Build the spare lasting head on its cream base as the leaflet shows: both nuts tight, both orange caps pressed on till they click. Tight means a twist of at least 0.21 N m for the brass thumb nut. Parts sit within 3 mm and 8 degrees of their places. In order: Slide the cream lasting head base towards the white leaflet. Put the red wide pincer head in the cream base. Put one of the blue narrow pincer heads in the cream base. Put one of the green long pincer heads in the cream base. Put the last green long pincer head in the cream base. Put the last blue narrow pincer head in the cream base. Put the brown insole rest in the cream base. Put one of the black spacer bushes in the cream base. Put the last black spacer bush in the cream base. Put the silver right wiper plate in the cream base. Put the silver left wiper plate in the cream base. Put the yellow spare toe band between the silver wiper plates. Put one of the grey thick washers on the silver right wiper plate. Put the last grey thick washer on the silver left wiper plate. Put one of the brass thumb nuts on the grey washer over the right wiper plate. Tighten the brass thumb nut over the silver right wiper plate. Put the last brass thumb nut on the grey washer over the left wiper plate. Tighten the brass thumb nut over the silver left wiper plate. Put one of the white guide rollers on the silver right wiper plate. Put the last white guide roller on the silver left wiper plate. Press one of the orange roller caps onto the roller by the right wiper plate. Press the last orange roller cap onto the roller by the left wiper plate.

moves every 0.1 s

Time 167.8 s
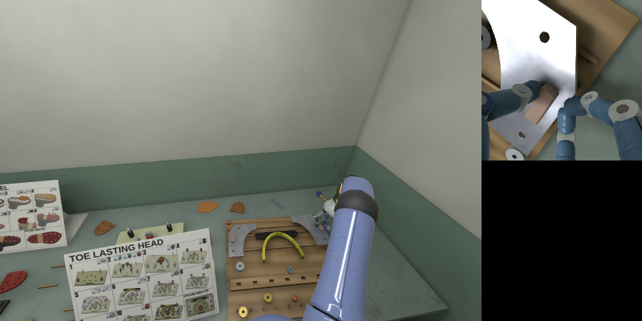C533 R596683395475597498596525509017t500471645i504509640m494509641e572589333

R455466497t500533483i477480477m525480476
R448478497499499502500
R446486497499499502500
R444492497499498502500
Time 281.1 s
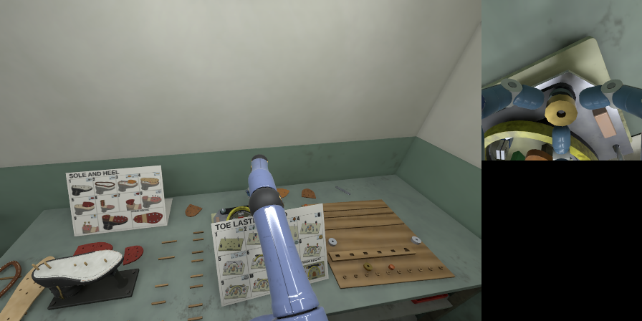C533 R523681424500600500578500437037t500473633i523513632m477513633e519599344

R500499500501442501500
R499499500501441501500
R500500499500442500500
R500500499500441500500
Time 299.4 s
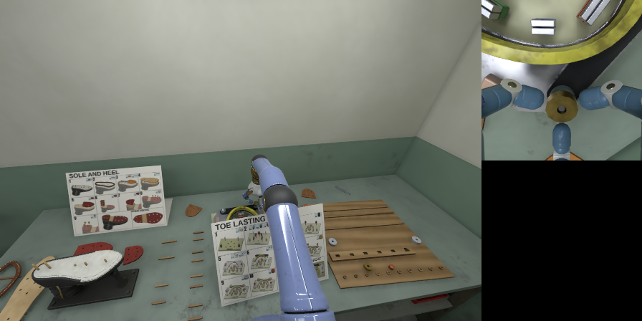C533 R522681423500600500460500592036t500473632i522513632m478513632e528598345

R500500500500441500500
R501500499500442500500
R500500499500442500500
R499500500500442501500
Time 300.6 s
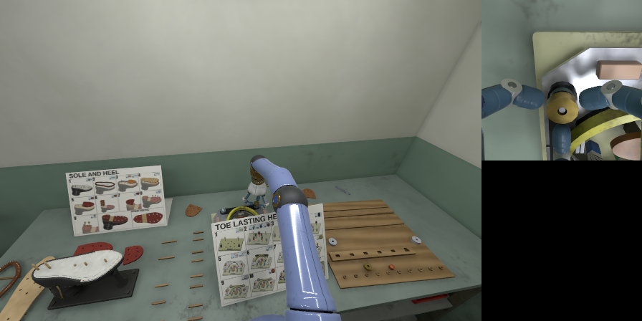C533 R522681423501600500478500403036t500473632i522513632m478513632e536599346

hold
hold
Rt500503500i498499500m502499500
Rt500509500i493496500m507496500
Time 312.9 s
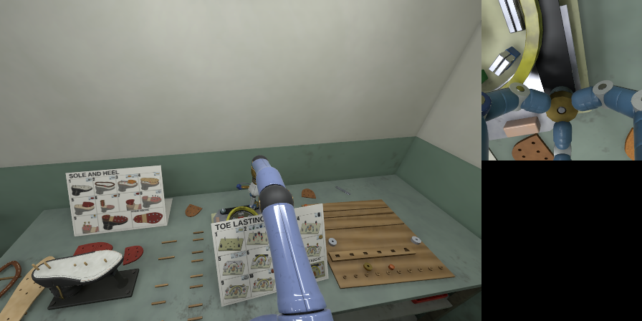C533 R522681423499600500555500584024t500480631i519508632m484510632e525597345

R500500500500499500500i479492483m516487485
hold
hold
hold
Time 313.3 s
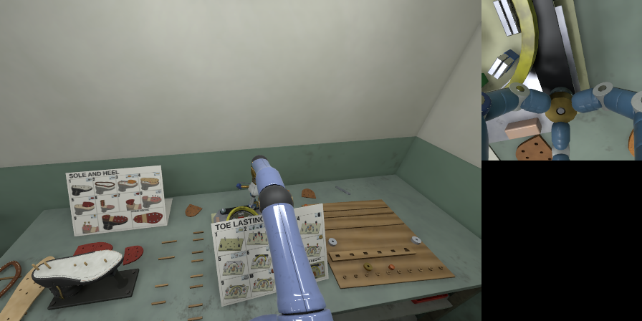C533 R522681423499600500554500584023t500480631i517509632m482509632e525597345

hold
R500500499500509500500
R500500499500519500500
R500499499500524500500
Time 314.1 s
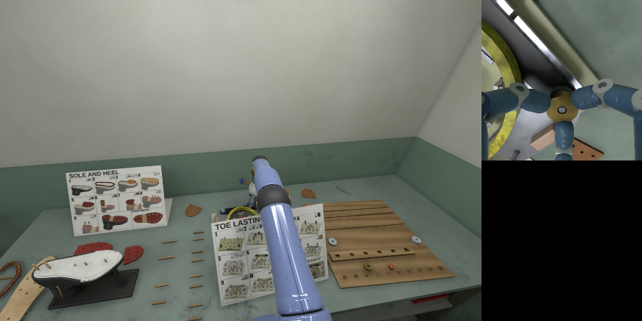C533 R522681423499600500586501551024t500480631i520507632m485512631e524597344

R500499501501513499500t500513492i477494483m514484485
R500499501500509500500
R500500501500509500500
R500500500500499500500
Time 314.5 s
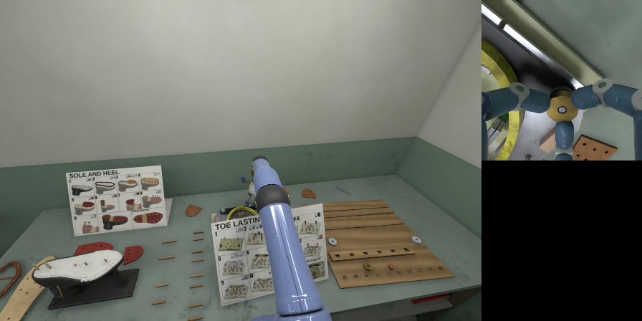C533 R522681423499600501593501537024t500480632i520507632m485512631e523597344

Ri476495483m513483485
hold
hold
hold
R500500500500507500500
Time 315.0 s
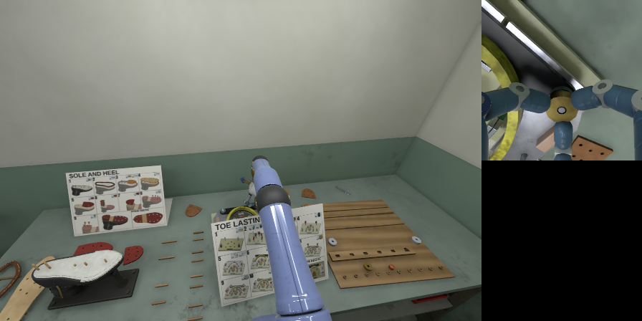C533 R522681423499600500591501542024t500480632i519507632m484511631e523597344

R500500500500513500500
R500500500500515499500i476495483m513483485
R500500500500500500500
hold
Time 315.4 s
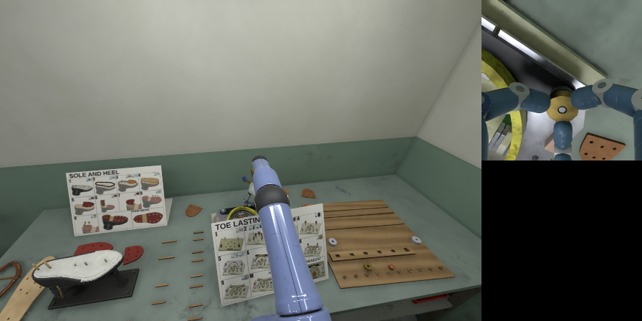C533 R522681423499600500596501529024t500480632i519507632m484510631e523597344

hold
hold
hold
R500500499500502500500i477496483m514484486
R500500499500506500500
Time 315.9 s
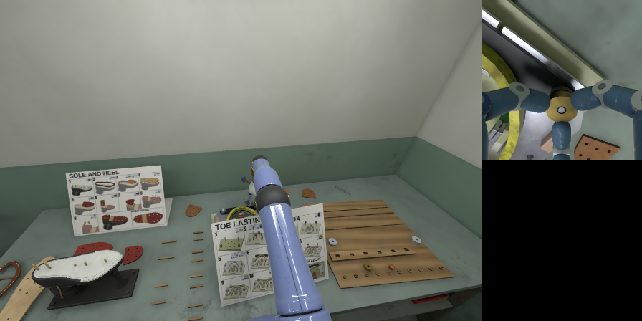C533 R522681423499600500594501534024t500480632i519507632m483510631e523597344

R500500500500512500500
R500500500500515500500
R500500500500515500500
R500500500500497500500i476497483m513483487
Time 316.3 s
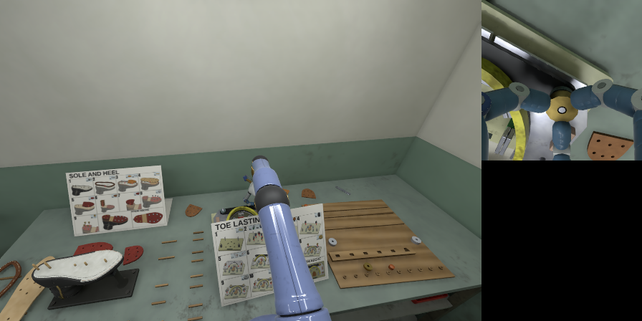C533 R522681423499600500598501520024t500480632i519507632m484509631e523597344

hold
hold
hold
hold
R500500500500500500500
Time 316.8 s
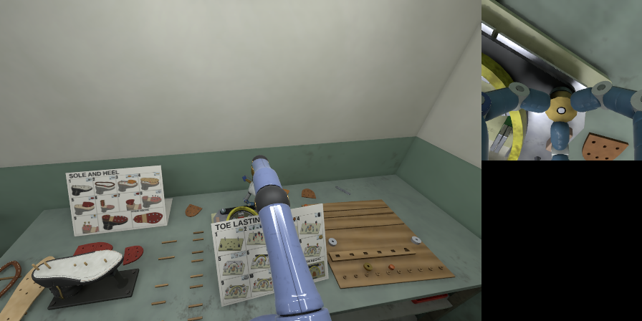C533 R522681423499600500597501526024t500480632i518508631m482508631e523597344

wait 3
Rt500511493i482495488m514489490
Rt500504497i492499496m505495496
Rt500499500i501500500m500500501
Ri501501500m499500500
R500500500t500498500i502501500m498501500
Rt500497500i502502500m497501500
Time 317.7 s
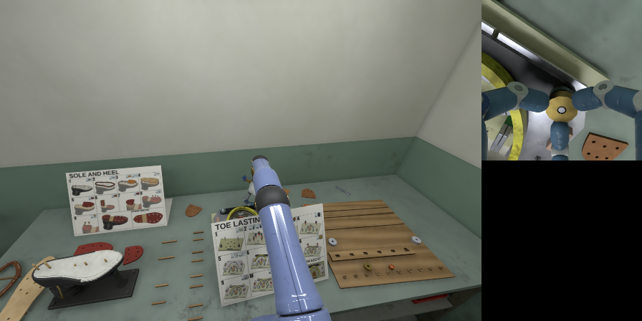C533 R522681423499600500597501526026t500478632i519508632m481509632e523598344

Rt500494500i504503500m495503500
Ri504504501m497503501
Rt500498501m498503501
Ri501502501
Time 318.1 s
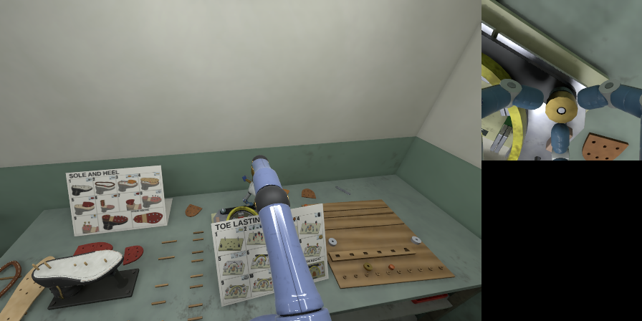C533 R522681423499600500597501526036t500473632i523512632m478512632e523598344

R500499500500498500500
R500500499500480500500i500501500
R500500499500459500500m500501500
R500500500500446501500
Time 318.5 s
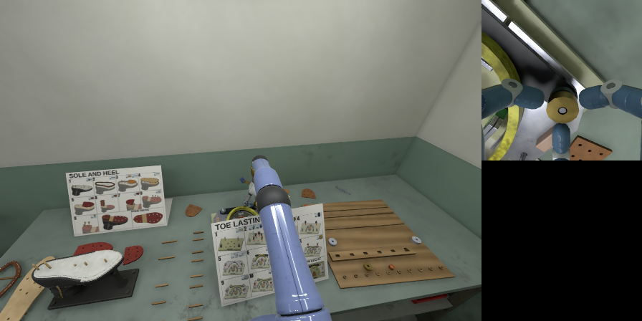C533 R522681423499600500586501552036t500474633i523513632m478513632e524597344

R501500500500443501500
R501500500500443501500
R500500500500443500500
R500500500500444500500
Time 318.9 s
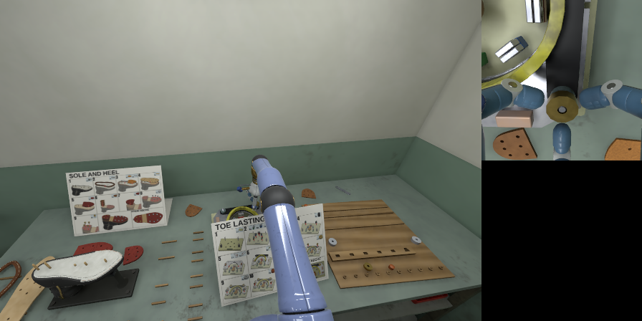C533 R523681423499600499520501598037t500474633i523513632m478513632e527598345

R499500500500443500500
R500500500500443501500
R500500500500444501500
R500500500500443500500
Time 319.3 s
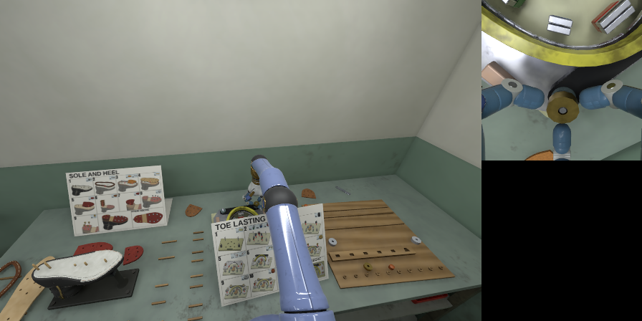C533 R522681423500600498443501582037t500474633i523513632m478513632e529599345

R500500499501446500500
R500500499500463500500
R500499500500485500500
hold
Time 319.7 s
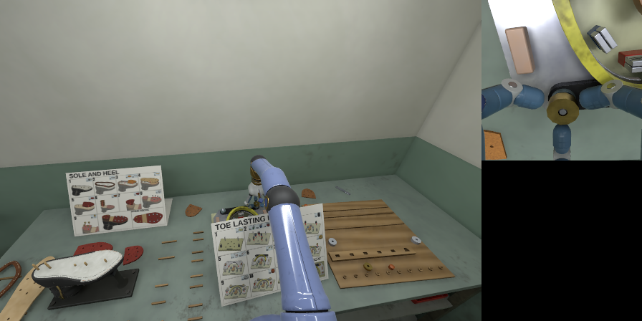C533 R522681423501600499409502541037t500474633i523513632m478513632e530598345

Rt500503499i498499500m502499500
Rt500508499i493496500m507496500
Rt500512500i490494500m510494500
Rt500510500i490494500m510494500
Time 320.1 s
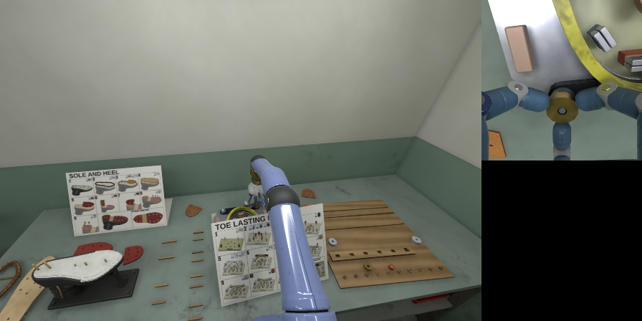C533 R522681423501600499409501542025t500480633i518510633m482511633e530598345

Rt500499499i498499498m503498498
Rt500504494i489494491m511493490
Rt500511489i482489483m518489482
R500500499t500510493i485491488m516491487
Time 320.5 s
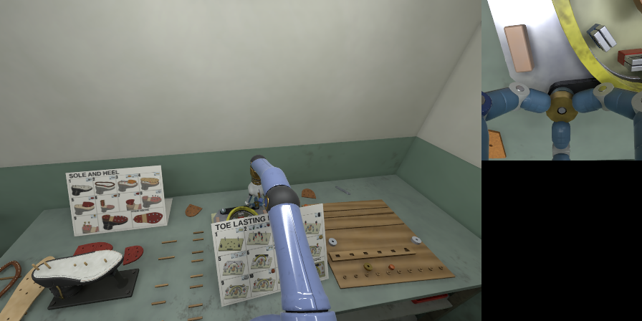C533 R522681423501600499409501542024t500480632i517510632m483509632e530598345

Rt500509495i487493491m514493490
Rt500510494i485492489m516492488
Rt500512492i483490487m518491486
Rt500513491i481489485m520490484
hold
R500499499500501500500
R500499499500510500500
R500499499500521500500
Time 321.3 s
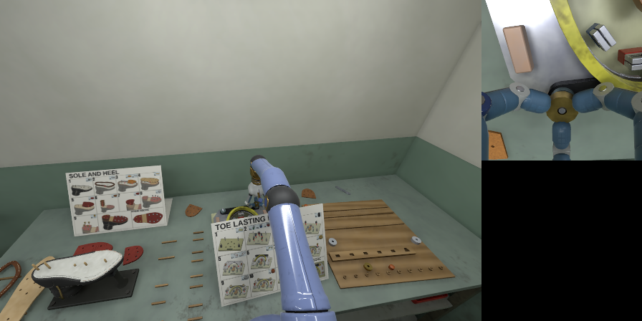C533 R522682423501600499411502546023t500480631i518509632m484510632e530598345

R500499499500528500500
R500499499500529500500
R500499500500492500500i479492484m517486484
hold
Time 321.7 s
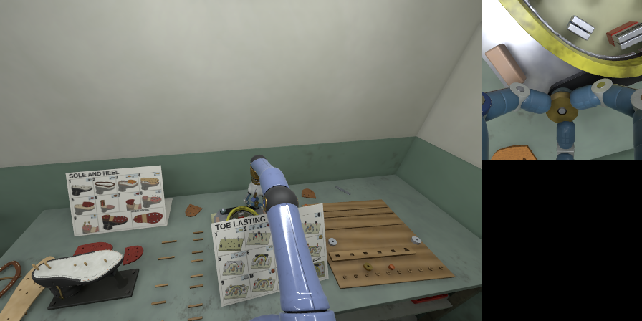C533 R522681423501600499429502571024t500480631i519506632m486513632e529599345

hold
hold
Ri481493485m519485483
R501500501500503500500
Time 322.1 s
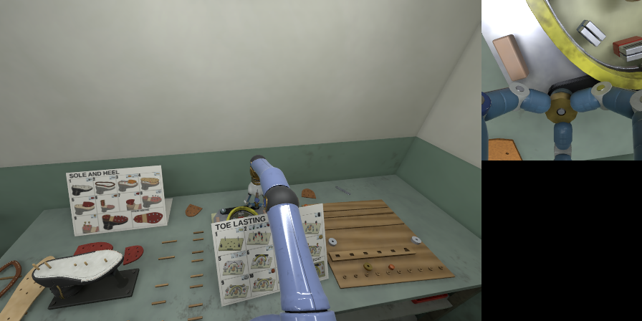C533 R522681423501600499418502557023t500480631i517508632m483511632e529599345

R501500501500512500500
R501500501500520500500
R501500501500524500500
R501500501500525500500i478495485m516483484
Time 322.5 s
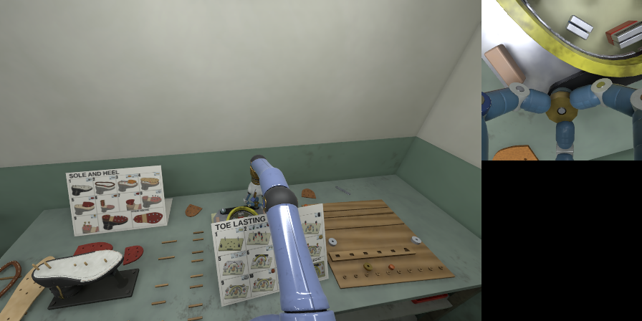C533 R522681423501600499433502574024t500480631i520505632m486513632e529599345

R500500501500525500500
R501500501500523500500i476499485m514481484
R501500500500517500500
R500500500500512500500i474502485m512478484
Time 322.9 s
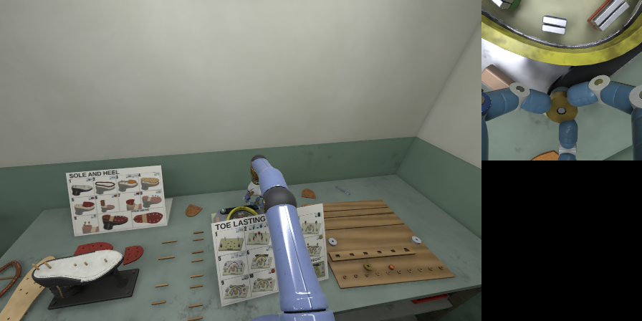C533 R522681423500600498458502591024t500480631i521502631m487515632e528600346

R500499501500510500500
R501499501500509500500i474504485m512476483
R501500501500509500500
R500500500500500500500i474505484m511475482
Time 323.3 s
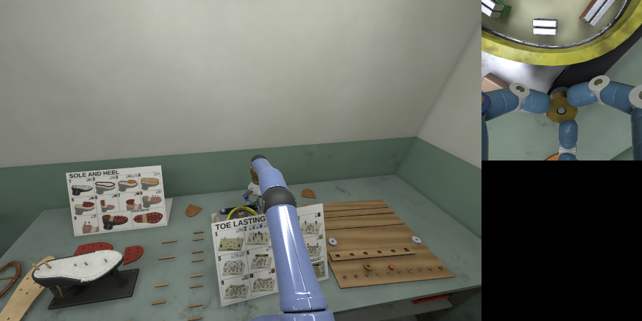C533 R522681423500600498468502595024t500480631i521502632m487515632e528600346

hold
Ri473506485
Rm511475483
hold
Rt500512493i476504485m512477483
Rt500505497i489499494m506488494
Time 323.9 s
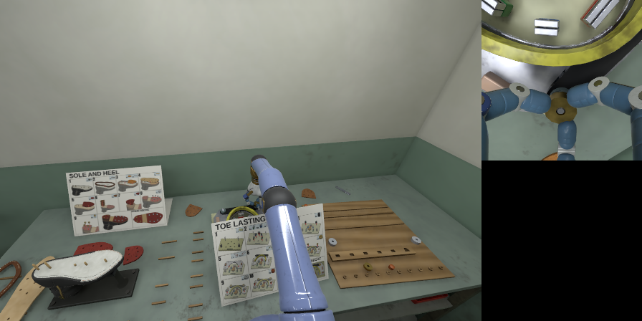C533 R522681423500600498464502593024t500480631i520503632m486514632e528600346

Rt500499500i501500500m501500500
Ri501501500m499501500
Rt500498500i502502500m498501500
Rt500498500i502502500m497501500
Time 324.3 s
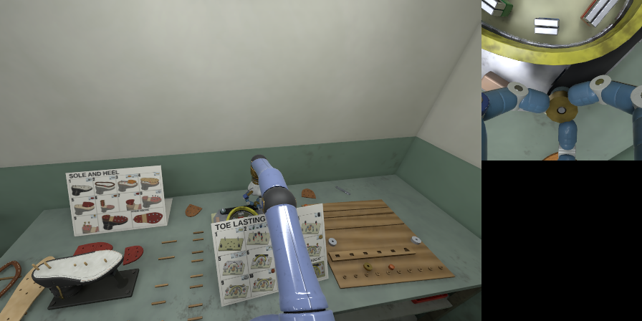C533 R522681423500600498466502594027t500479631i522503632m485515632e528600346

Rt500496500i503503500m496502500
Rt500494501i504507501m493501501
Rt500496501i502508501m493499501
hold
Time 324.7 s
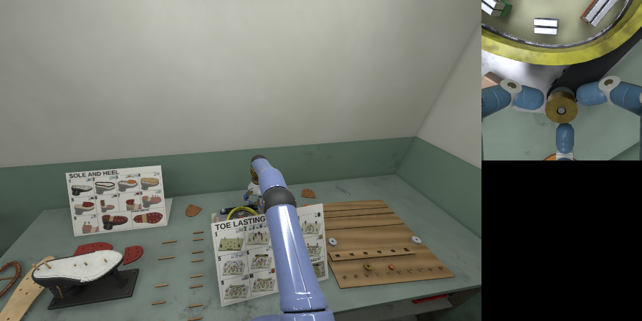C533 R522682423500600498466502594037t500473632i525510633m479515633e528600346

Ri499504500m497498500
hold
hold
R500493500i500501500
R501484500
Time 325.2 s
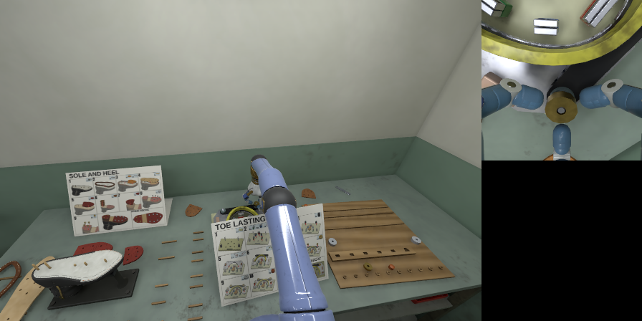C533 R522681423500600498466502594038t500473632i524513633m477514633e528599345

R509477498
R521474496500501500500t500499500i501501500m499500500
R536476493500502500500t500498500m498501500
R548483491500503500500i501501500
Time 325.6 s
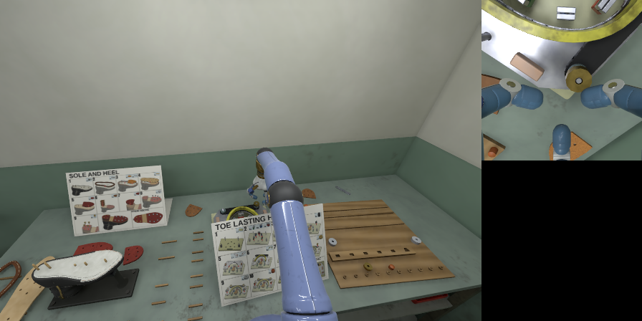C533 R530671422500600498467502594040t500472632i524514633m476514633e532591343

R554491490500503500500
R556495489500503500500
R556497489500503500500
R556499489500503500500
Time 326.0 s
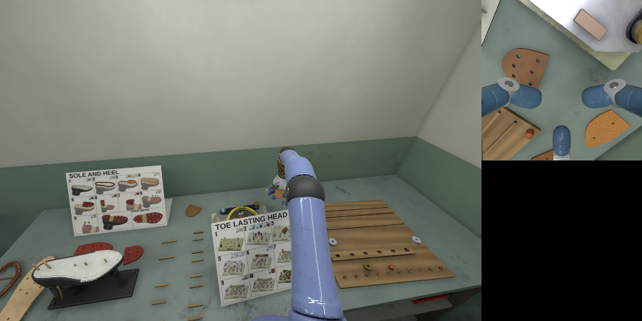C533 R553668418500600499471501596042t500471632i525514633m475515633e543585340

R556499490500503500500
R556500490500503500500
R557500489500503499500
R557500489500503499500
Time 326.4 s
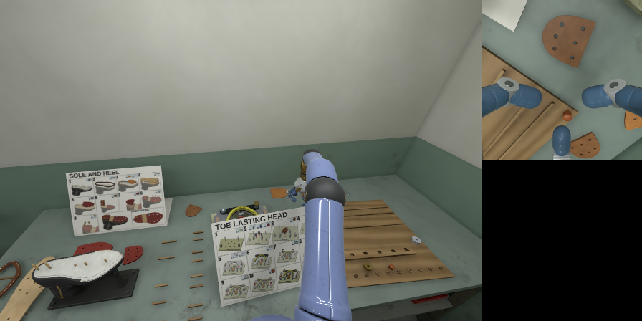C533 R577668413500600499475501597042t500471632i525514633m475515633e555585338

R556499489500503500500
R556500488500503500500
R556500484500504500500
R553500481500504499500
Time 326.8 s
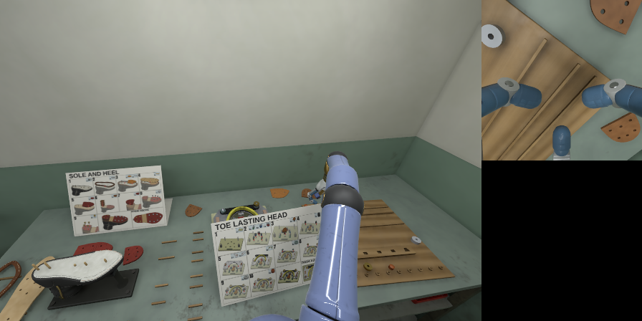C533 R600668408499600499480501598042t500471632i525514633m475515633e566590336

R551500475500503499500
R547500470501503500500
R542500463501503500500
R536499456500503499500
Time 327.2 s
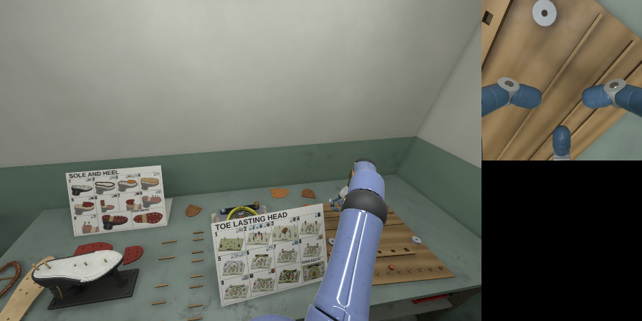C533 R618668398499600500484500599042t500471632i525514633m475515633e576587329

R525499451500503499500
R517499447500503500500
R510502446500503500500
R507506447
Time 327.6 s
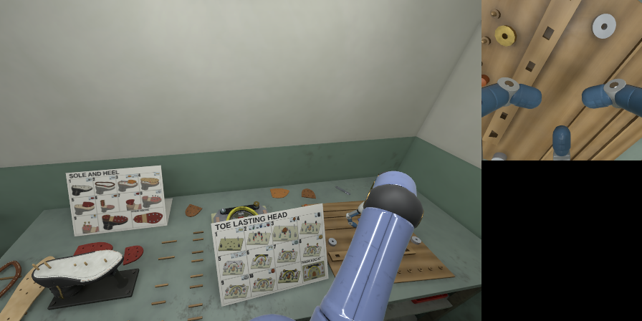C533 R628669374500600501488499599042t500471632i525514633m475515633e579573318

R505513452499502500500
R504520458
R503527468
R502532477499501500500
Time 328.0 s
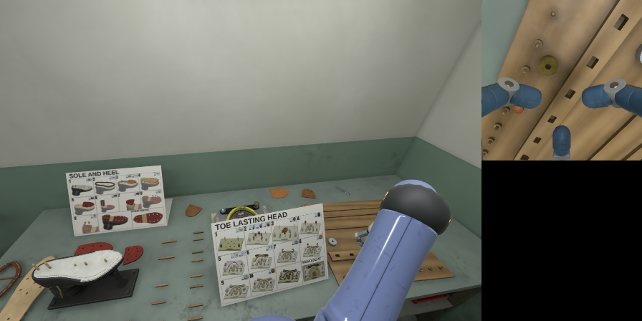C533 R630677357500600500490500600042t500471632i525514633m475515633e581568311

R501531486
R500526494
R500517498
hold
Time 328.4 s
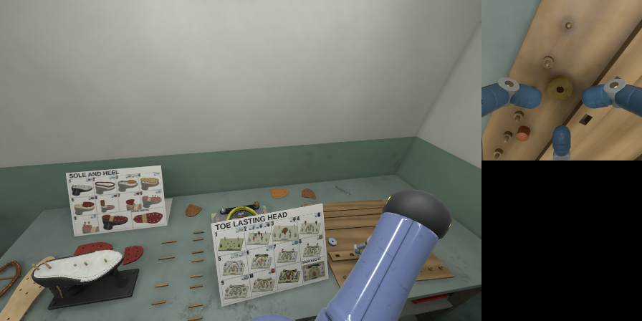C533 R630688353500600500491500600042t500471632i525514633m475515633e584572312

hold
hold
R500509499
R501519498
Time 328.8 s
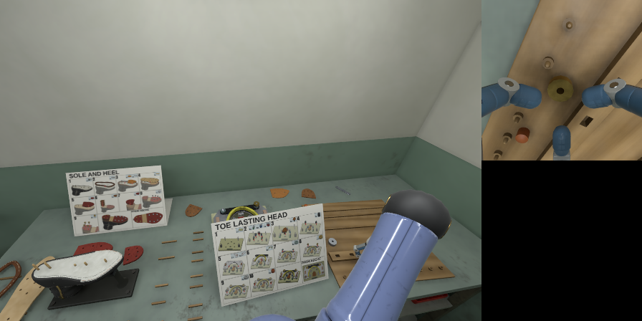C533 R630689353500600500491500600042t500471632i525514633m475515633e584572313

R501523499
R500518500501500500500
R499511500
hold
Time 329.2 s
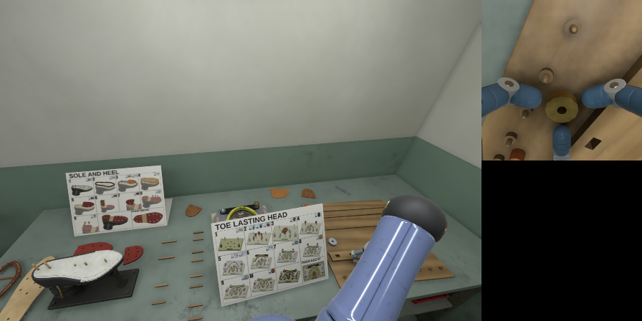C533 R630696353500600500491500600042t500471632i525514633m475515633e587577314

hold
Rt500504501i498498500m503499500
Rt500509501i493496500m507496500
Rt500512500i490494500m510494500
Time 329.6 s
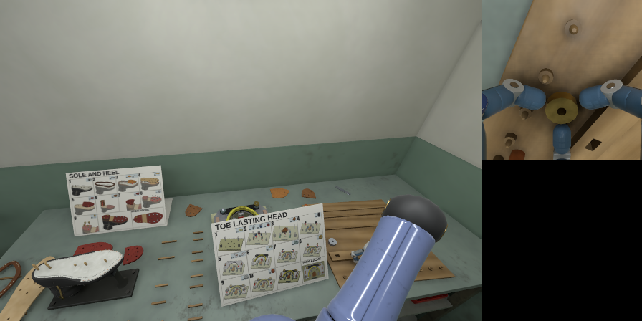C533 R630697353500600500491500600032t500477633i521512633m479513633e587577314

Rt500504500i495497500m505497500
Rt500499498i498499498m502499498
Rt500501497i495497495m504497495
Rt500504496i493496494m507496494
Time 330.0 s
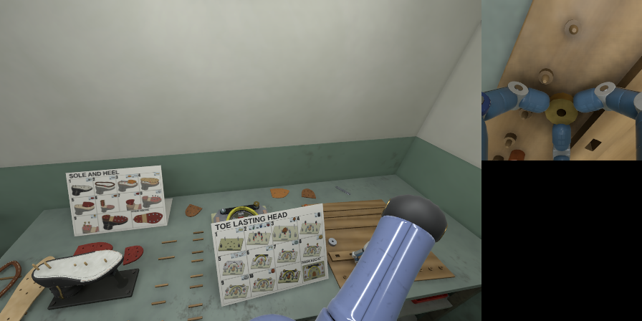C533 R630697353500600500491500600025t500479631i518510631m482510631e587577314

hold
Rt500505498i493496497m508496497
hold
hold
